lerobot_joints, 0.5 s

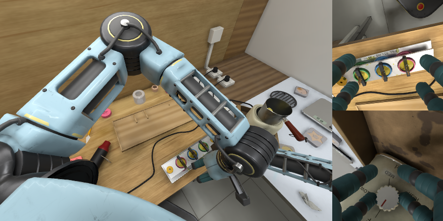R joints 80 35 -122 100 17 -79 -9, 562 -229 62, 73 -38 -56, -1 82 -57, 21, tips 19 -18 131, 19 18 131, -19 20 131, -19 -20 131. L joints 106 3 -105 116 -85 78 -117, 294 -37 175, 10 10 -99, -68 73 1, 70, tips 19 43 131, 19 -43 131, -19 -43 131, -19 43 131. Torso joints 685. Base. Head 26 51. Camera 122 32 629, 56 27 -78, 44 -90 0
{"right_j1.pos": 80.3, "right_j2.pos": 34.5, "right_j3.pos": -122.2, "right_j4.pos": 100.4, "right_j5.pos": 16.9, "right_j6.pos": -79.3, "right_j7.pos": -8.9, "right_grip.pos": 18, "right_thumb_x.pos": 18.8, "right_thumb_y.pos": -18.3, "right_thumb_z.pos": 130.9, "right_index_x.pos": 18.6, "right_index_y.pos": 18.5, "right_index_z.pos": 130.8, "right_middle_x.pos": -18.6, "right_middle_y.pos": 20.2, "right_middle_z.pos": 131.3, "right_ring_x.pos": -18.6, "right_ring_y.pos": -20.4, "right_ring_z.pos": 131.1, "left_j1.pos": 105.6, "left_j2.pos": 3.1, "left_j3.pos": -104.9, "left_j4.pos": 115.6, "left_j5.pos": -85.1, "left_j6.pos": 78.3, "left_j7.pos": -116.9, "left_grip.pos": 62, "left_thumb_x.pos": 18.5, "left_thumb_y.pos": 42.9, "left_thumb_z.pos": 130.8, "left_index_x.pos": 18.6, "left_index_y.pos": -42.9, "left_index_z.pos": 131.1, "left_middle_x.pos": -18.6, "left_middle_y.pos": -43.0, "left_middle_z.pos": 131.4, "left_ring_x.pos": -18.6, "left_ring_y.pos": 42.8, "left_ring_z.pos": 131.2, "t1.pos": 684.9, "forward.pos": 0.0, "left.pos": 0.0, "turn_left.pos": 0.0, "pan.pos": 25.8, "tilt.pos": 51.5}

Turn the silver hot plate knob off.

{"right_j1.pos": 79.6, "right_j2.pos": 30.5, "right_j3.pos": -123.3, "right_j4.pos": 97.6, "right_j5.pos": 17.5, "right_j6.pos": -84.7, "right_j7.pos": -12.2, "right_grip.pos": 19, "right_thumb_x.pos": 18.8, "right_thumb_y.pos": -18.4, "right_thumb_z.pos": 131.0, "right_index_x.pos": 18.6, "right_index_y.pos": 18.2, "right_index_z.pos": 131.2, "right_middle_x.pos": -18.6, "right_middle_y.pos": 4.1, "right_middle_z.pos": 126.3, "right_ring_x.pos": -18.6, "right_ring_y.pos": -7.4, "right_ring_z.pos": 127.1, "left_j1.pos": 105.6, "left_j2.pos": 3.1, "left_j3.pos": -104.9, "left_j4.pos": 115.7, "left_j5.pos": -85.1, "left_j6.pos": 78.3, "left_j7.pos": -116.8, "left_grip.pos": 62, "left_thumb_x.pos": 18.5, "left_thumb_y.pos": 43.3, "left_thumb_z.pos": 130.7, "left_index_x.pos": 18.6, "left_index_y.pos": -42.8, "left_index_z.pos": 130.9, "left_middle_x.pos": -18.6, "left_middle_y.pos": -42.9, "left_middle_z.pos": 131.4, "left_ring_x.pos": -18.6, "left_ring_y.pos": 42.6, "left_ring_z.pos": 131.0, "t1.pos": 685.0, "forward.pos": 0.0, "left.pos": 0.0, "turn_left.pos": 0.0, "pan.pos": 25.8, "tilt.pos": 51.5}
